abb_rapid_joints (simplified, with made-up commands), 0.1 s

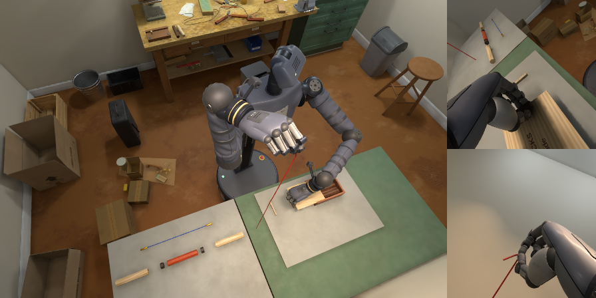R joints 123 28 -10 63 49 -94 -3, 498 -321 1704, 77 28 -57, 54 20 82, 0, tips 17 41 107, 19 51 108, 6 45 63, -10 43 56, -22 42 51. L joints 64 22 -79 95 86 -63 -37, 444 -48 919, 1 3 -100, 21 98 3, 8, tips 15 -34 124, 20 -58 125, 5 -58 125, -12 -56 121, -28 -55 109. Torso joints 743. Base. Camera 647 -580 2170, -44 23 -87, 47 88 0
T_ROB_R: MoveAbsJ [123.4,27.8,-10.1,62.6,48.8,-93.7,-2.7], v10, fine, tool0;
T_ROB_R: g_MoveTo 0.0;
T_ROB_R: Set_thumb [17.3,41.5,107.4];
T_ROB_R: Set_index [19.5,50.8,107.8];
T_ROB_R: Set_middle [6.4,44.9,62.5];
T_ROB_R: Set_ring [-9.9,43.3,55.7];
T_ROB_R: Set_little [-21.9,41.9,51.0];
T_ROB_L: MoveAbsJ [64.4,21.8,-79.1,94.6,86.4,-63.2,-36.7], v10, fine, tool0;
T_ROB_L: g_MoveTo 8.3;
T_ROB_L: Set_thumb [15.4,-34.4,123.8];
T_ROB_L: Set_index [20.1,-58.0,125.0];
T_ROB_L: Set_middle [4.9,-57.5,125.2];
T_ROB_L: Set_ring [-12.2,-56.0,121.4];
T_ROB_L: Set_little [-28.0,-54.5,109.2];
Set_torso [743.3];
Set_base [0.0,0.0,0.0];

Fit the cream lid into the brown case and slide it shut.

T_ROB_R: g_MoveTo 0.2;
T_ROB_R: Set_thumb [21.3,62.7,91.2];
T_ROB_R: Set_index [23.3,33.1,93.5];
T_ROB_R: Set_middle [6.4,44.7,63.2];
T_ROB_R: Set_ring [-10.0,43.6,55.4];
T_ROB_R: Set_little [-21.5,41.9,51.0];
T_ROB_L: MoveAbsJ [64.5,21.8,-79.1,94.8,86.3,-63.3,-36.5], v10, fine, tool0;
T_ROB_L: g_MoveTo 0.0;
T_ROB_L: Set_thumb [17.2,-61.4,111.8];
T_ROB_L: Set_index [20.4,-41.6,118.2];
T_ROB_L: Set_middle [5.0,-51.4,122.7];
T_ROB_L: Set_ring [-12.3,-52.8,120.5];
T_ROB_L: Set_little [-27.9,-54.5,109.3];
